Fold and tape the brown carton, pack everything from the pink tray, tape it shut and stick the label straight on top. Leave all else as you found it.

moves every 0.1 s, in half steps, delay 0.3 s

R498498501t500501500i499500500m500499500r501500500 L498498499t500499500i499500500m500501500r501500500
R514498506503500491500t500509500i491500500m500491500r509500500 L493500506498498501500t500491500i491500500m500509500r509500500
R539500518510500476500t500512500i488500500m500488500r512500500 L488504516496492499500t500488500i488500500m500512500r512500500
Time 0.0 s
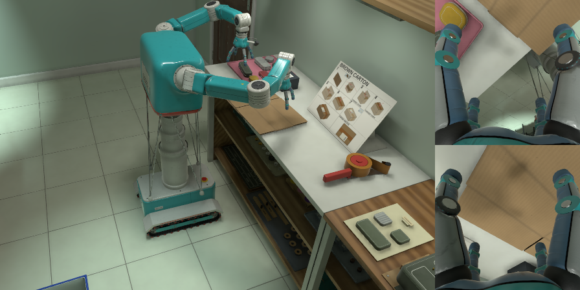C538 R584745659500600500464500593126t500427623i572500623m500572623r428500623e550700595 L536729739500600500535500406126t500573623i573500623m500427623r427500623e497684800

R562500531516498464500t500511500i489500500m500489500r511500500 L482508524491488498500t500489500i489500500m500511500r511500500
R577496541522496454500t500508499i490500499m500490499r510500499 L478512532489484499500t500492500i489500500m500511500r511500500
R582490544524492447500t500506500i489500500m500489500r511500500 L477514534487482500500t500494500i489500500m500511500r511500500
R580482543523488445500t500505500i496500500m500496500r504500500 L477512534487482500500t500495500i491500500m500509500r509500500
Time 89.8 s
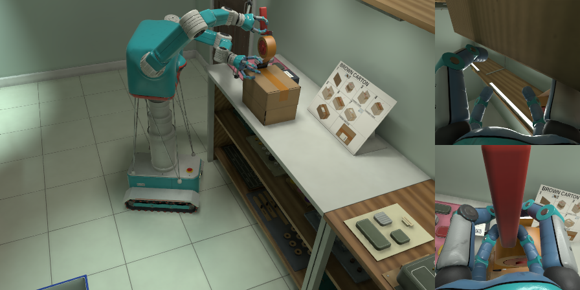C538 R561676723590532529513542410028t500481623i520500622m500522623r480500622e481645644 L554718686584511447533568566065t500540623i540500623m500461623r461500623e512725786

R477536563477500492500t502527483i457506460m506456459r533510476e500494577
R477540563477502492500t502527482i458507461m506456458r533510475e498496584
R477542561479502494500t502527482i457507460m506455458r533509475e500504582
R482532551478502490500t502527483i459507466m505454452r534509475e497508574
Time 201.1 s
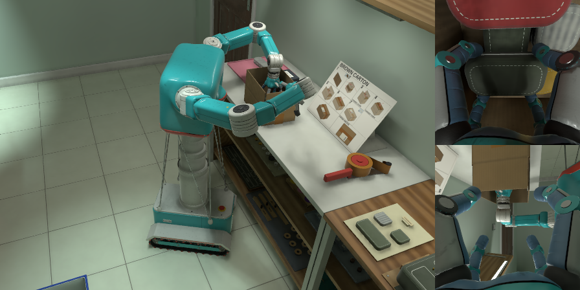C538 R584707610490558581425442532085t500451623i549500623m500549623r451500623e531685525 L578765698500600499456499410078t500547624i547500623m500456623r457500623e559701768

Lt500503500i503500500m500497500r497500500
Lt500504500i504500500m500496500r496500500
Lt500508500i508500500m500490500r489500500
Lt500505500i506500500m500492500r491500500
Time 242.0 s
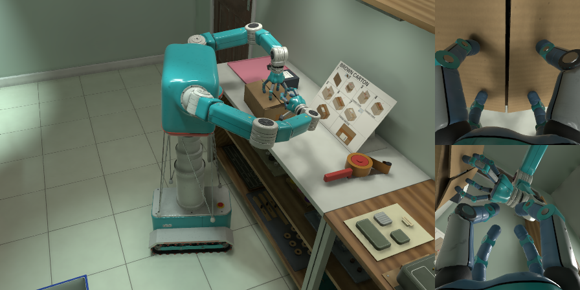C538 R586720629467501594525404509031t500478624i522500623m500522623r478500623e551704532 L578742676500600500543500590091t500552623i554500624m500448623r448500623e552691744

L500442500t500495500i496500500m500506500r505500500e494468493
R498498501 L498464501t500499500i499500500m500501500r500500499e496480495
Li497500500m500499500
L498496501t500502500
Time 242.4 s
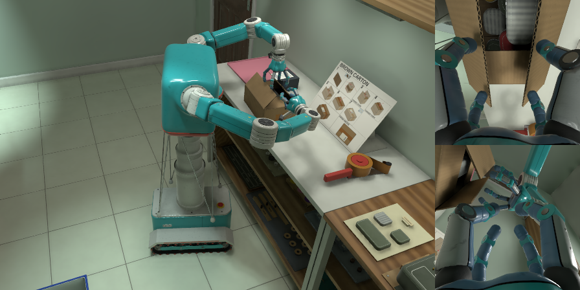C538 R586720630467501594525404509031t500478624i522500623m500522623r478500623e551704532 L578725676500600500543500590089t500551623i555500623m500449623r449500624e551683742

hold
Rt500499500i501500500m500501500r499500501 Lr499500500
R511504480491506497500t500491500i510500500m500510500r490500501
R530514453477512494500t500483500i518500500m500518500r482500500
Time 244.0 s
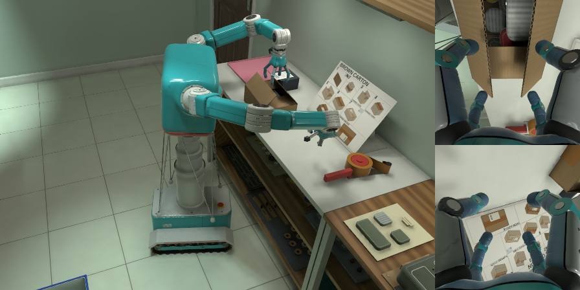C538 R625742575517583553524444580066t500461624i540500623m500540624r460500623e546685530 L578724676500600500543500590090t500551623i552500623m500448623r448500623e551682742

R554528423457520488500
R540518446468514491500
R520510471482508495500
R507502489
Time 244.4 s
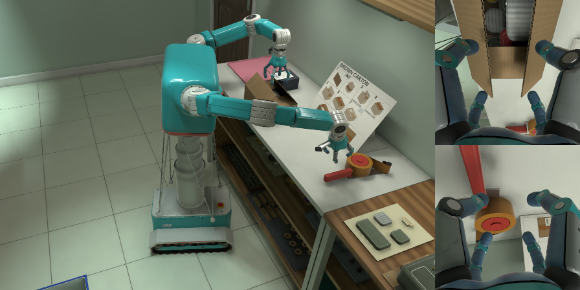C538 R639750556531593518533471590066t500461624i540500623m500540624r460500623e551684537 L578724676500600500543500590090t500551623i552500623m500448623r448500623e551682742

hold
hold
hold
hold
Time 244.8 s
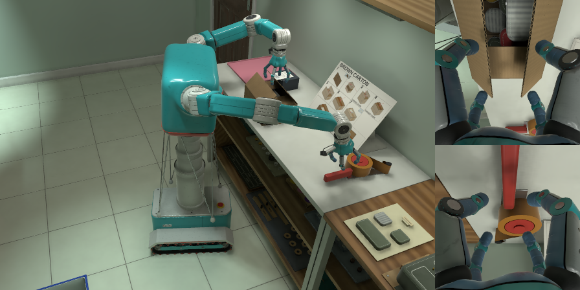C538 R641751553533594513535475590066t500461624i540500623m500540624r460500623e553684539 L578724676500600500543500590090t500551623i552500623m500448623r448500623e551682742

R501514502
R503532503
R506544505
R507550504
R507554504
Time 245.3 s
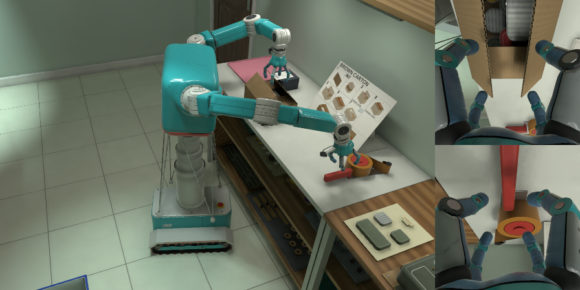C538 R641756554533594513535475590066t500461624i540500623m500540624r460500623e554686539 L578724676500600500543500590090t500551623i552500623m500448623r448500623e551682742

R507552504499502498500
R505540503
R502526501
R500510500
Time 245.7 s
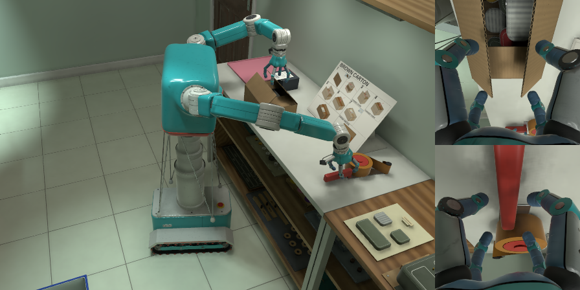C538 R643768555533594512536475590066t500461624i540500623m500540624r460500623e557693542 L578724676500600500543500590090t500551623i552500623m500448623r448500623e551682742

R498502501
hold
hold
hold
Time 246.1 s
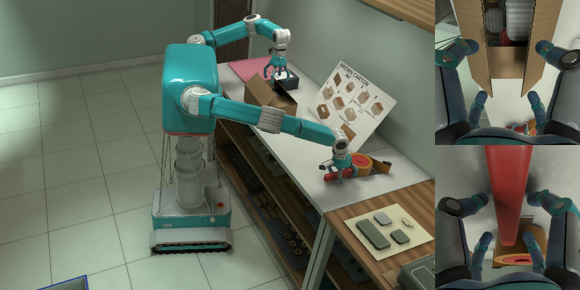C538 R644770555533593512536475590066t500461624i540500623m500540624r460500623e557696543 L578724676500600500543500590090t500551623i552500623m500448623r448500623e551682742

hold
hold
R498494499
hold
R498496501
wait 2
Rt500509500i491500500m500491500r508500500
Rt500513500i488500500m500488500r512500500
Rt500513500i487500500m500487500r512500500
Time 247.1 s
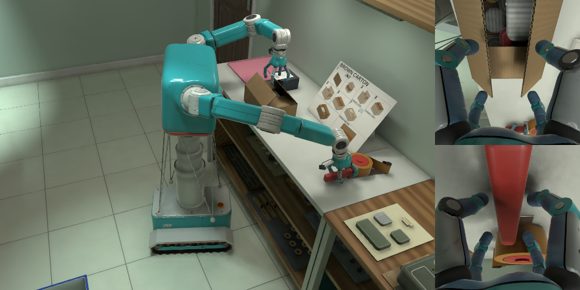C538 R644770555533593512536475590066t500461624i540500623m500540624r460500623e557696542 L578724676500600500543500590090t500551623i552500623m500448623r448500623e551682742

Rt500513500i487500500m500487500r512500500
Rt500513500i487500500m500487500r512500500
Rt500513500i487500500m500486500r512500500
Rt500500499i499500499m500499499r513500500
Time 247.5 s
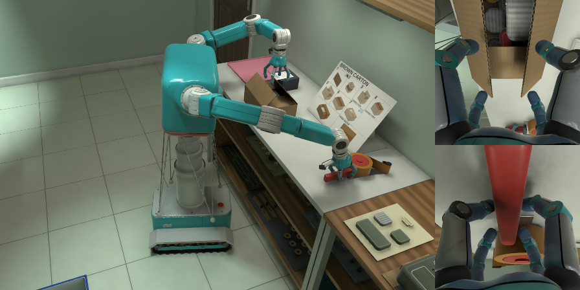C538 R644770555533593512536475590038t500475624i527500624m500527624r472500623e557696542 L578724676500600500543500590090t500551623i552500623m500448623r448500623e551682742

Rt500516491i479500489m500478488r518500491
Rt500528481i462500473m500462473r533500476
Rt500535473i454500459m500454459r541500461
R498482501
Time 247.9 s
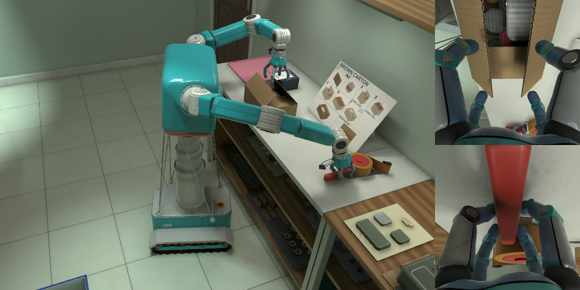C538 R644770555533593512536475590030t500480624i523500624m500523624r480500625e557696542 L578724676500600500543500590090t500551623i552500623m500448623r448500623e551682742

R498460499i456500461
R498434501500500500500t500533475
R499414502i456500462
R498404501e490450501
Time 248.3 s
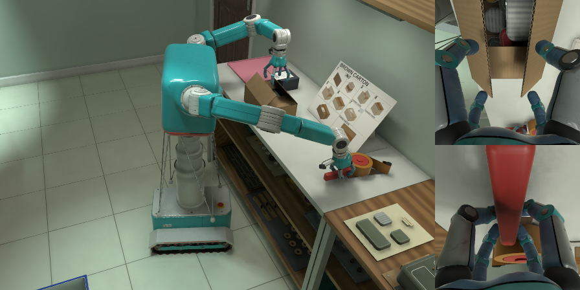C538 R643766554532594512536476590026t500482622i521500623m500522624r481500623e557694542 L579724676500600500543500590090t500551623i552500623m500448623r448500623e551682742

R498402501
R500412500
R498436501
R498460499
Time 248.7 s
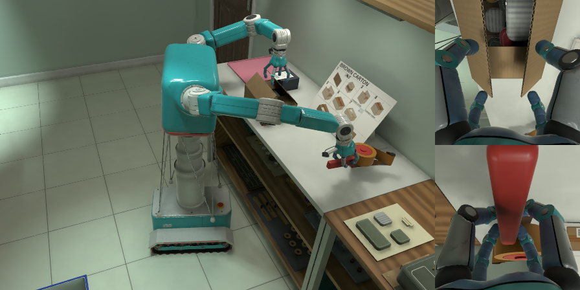C538 R644749555532594512536477590026t500482622i521500623m500522624r481500623e555684543 L578724676500600500543500590090t500551623i552500623m500448623r448500623e551682742

hold
R498490501
hold
R498494501503500497500
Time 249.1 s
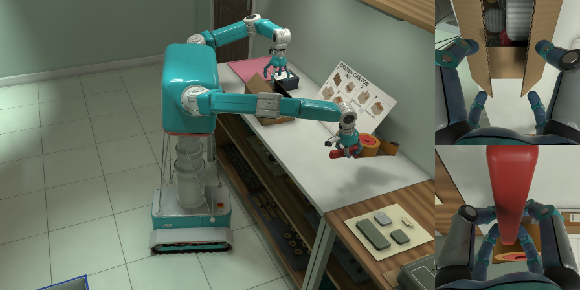C538 R644740555532594512536477590026t500482622i521500623m500522624r481500623e554681543 L578724676500600500543500590090t500551623i552500623m500448623r448500623e551682742

hold
Rt500532477m501455460r540500462
R498478501500494492500 L501494496498500499500t500509500i508500500m500492500r492500500
R500452500498482480500 L507488489495498497500t500514500i514500500m500486500r486500500
R501424502495470470500i456501462m501455459 L511480482493498496500
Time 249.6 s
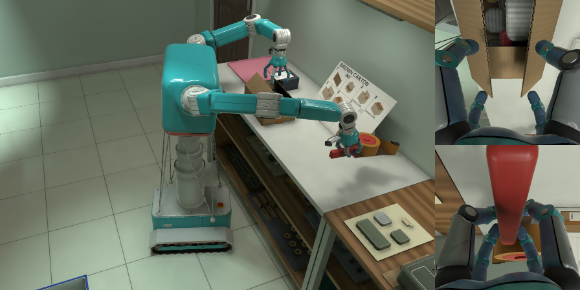C538 R644740555532594512536476590026t500482622i521500623m500522624r481500623e554681543 L578724676500600500543500590090t500551623i552500623m500448623r448500623e551682742

R500406500493462464500i456501462m501455459 L514476477490496495500
R502396501492458461500i456501462m501455459 L518476476490496495500
R502394501492456461500i456501462m501455459r540501461 L520476475490496495500t500501500r499500500
R502394501492456461500i456501462m501455459r540501461 L519474473490496495500
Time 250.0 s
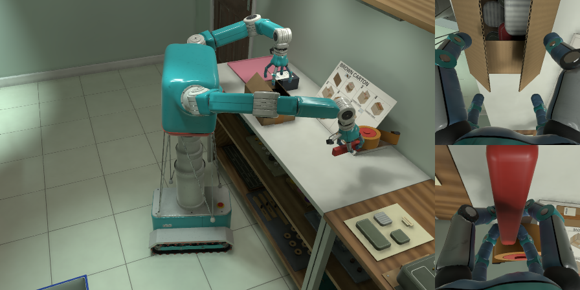C538 R644729555544589515517475595026t500482622i521500623m500522624r481500623e548675537 L581721673502600496542503590115t500564623i564500623m500436623r436500623e551682740

R502394501494456460500i456501462m501455459r540501461 L519474473488496493500
R502394501494456460500i456501462m502455459r540501461 L519476473488496493500
R504396499492456461500i456501462m502455459r540501461 L518476476490496495500
R502410501487458462500i456501462m502455459r540501461 L520474475490496495500
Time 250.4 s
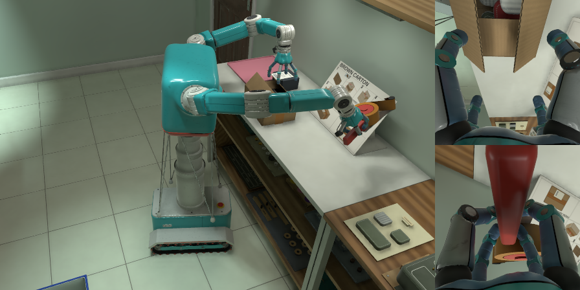C538 R646707556560575527478483596026t500482622i521500623m500522624r481500623e541673531 L586717667506599488540509591118t500566623i566500623m500435623r434500623e552681737

R501434504479462465500i456501462m502455459r540501461 L520474475489496493500
R500456506471466467500i456501462m502455459r540501461 L518476476488496493500
R500468506467468466500i456501462m502455459r540501461 L517476474488496493500
R498474507465468467500i456501462m502455459r540501461 L519476473490496495500
